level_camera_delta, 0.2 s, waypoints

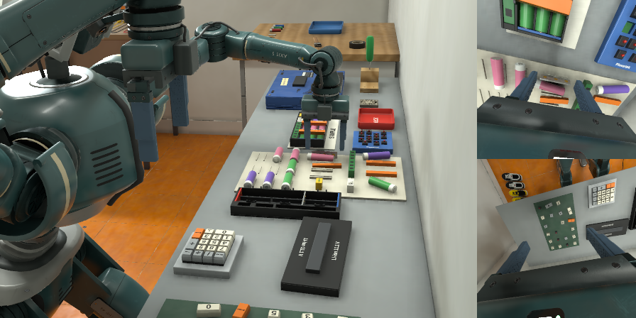R -101 250 680, 0 100 0, 22 0 98, 110. L 190 537 1334, 0 100 1, 98 0 -20, 71. Base. Camera 577, -2 39 92, 100 4 0

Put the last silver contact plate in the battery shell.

R500500500 L500506500500500500500 B500500500
